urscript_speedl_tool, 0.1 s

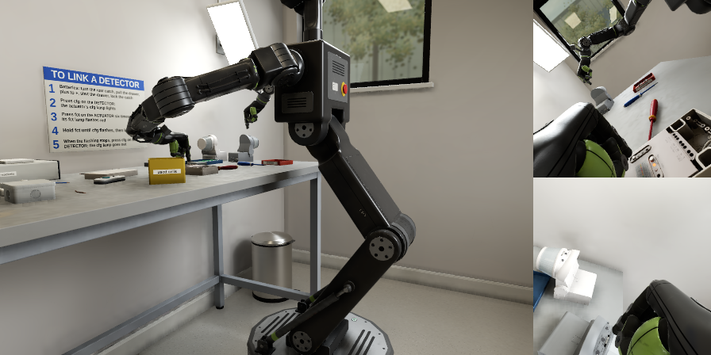R -92 -37 1890, -16 98 -13, -66 0 75, 0, tips 21 44 81, 17 48 125, 6 43 74, -10 40 66, -22 38 60. L -288 87 1353, 31 86 41, -50 51 -70, 0, tips 21 -44 80, 17 -48 125, 6 -44 74, -10 -41 66, -22 -39 60. Base. Camera 988, 0 12 99, 100 1 0

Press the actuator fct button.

speedl(in_tool([-0.001, -0.006, -0.004, 0.00, 0.00, 0.00]), a=5) # right
rq_move(255) # right
set_thumb([0.000, 0.000, 0.000]) # right
set_index([0.000, 0.000, 0.000]) # right
set_middle([0.000, 0.000, 0.000]) # right
set_ring([0.000, 0.000, 0.000]) # right
set_little([0.000, 0.000, 0.000]) # right
speedl(in_tool([0.005, -0.001, -0.002, 0.00, 0.00, 0.00]), a=5) # left
rq_move(255) # left
set_thumb([0.000, 0.000, 0.000]) # left
set_index([0.000, 0.000, 0.000]) # left
set_middle([0.000, 0.000, 0.000]) # left
set_ring([0.000, 0.000, 0.000]) # left
set_little([0.000, 0.000, 0.000]) # left
set_base([0.000, 0.000, 0.00])
